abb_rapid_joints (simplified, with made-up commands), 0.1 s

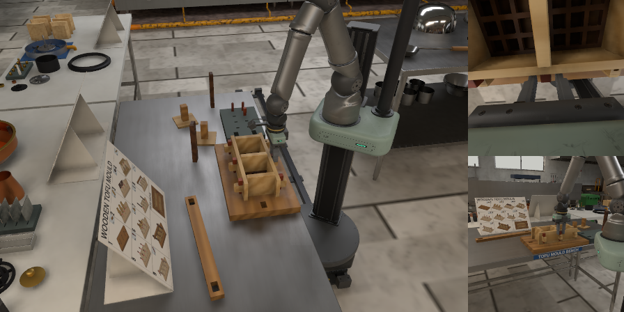R joints 33 23 5 137 -5 21 30, 340 -166 99, 0 0 -100, -81 -59 0, 30. Torso joints 582. Base. Camera 1421 211 969, -71 -36 -61, -45 90 -1
MoveAbsJ [33.4,23.2,4.8,136.7,-5.1,20.6,29.7], v10, fine, tool0;
g_MoveTo 29.8;
Set_torso [582.0];
Set_base [0.0,0.0,0.0];

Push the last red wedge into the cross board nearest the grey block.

MoveAbsJ [34.0,20.4,5.4,136.7,-4.4,23.3,29.0], v150, fine, tool0;
Set_base [-0.1,-0.1,0.0];
